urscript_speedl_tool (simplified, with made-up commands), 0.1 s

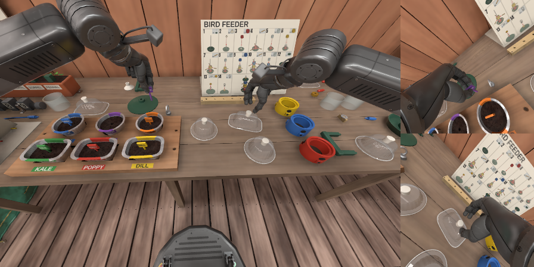R 187 302 376, 0 100 0, -24 0 97, 32, tips 15 23 124, 24 70 125, 7 71 125, -10 40 66, -21 39 59. L -176 253 404, 0 100 0, 1 0 -100, 1, tips 15 -38 124, 24 -55 126, 7 -53 126, -10 -43 56, -22 -42 51. Base. Camera 394, 1 77 63, 100 -1 0

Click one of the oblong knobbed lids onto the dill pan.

right: speedl(in_tool([0.000, 0.000, 0.000, 0.00, 0.00, 0.00]), a=5)
right: rq_move(169)
right: set_thumb([0.000, 0.000, 0.000])
right: set_index([0.000, 0.000, 0.000])
right: set_middle([0.000, 0.000, 0.000])
right: set_ring([0.000, 0.000, 0.000])
right: set_little([0.000, 0.000, 0.000])
left: speedl(in_tool([-0.216, 0.104, 0.003, 0.00, 0.00, 0.00]), a=5)
left: rq_move(255)
left: set_thumb([0.000, 0.000, 0.000])
left: set_index([0.000, 0.000, 0.000])
left: set_middle([0.000, 0.000, 0.000])
left: set_ring([0.000, 0.000, 0.000])
left: set_little([0.000, 0.000, 0.000])
set_base([0.000, 0.000, 0.00])
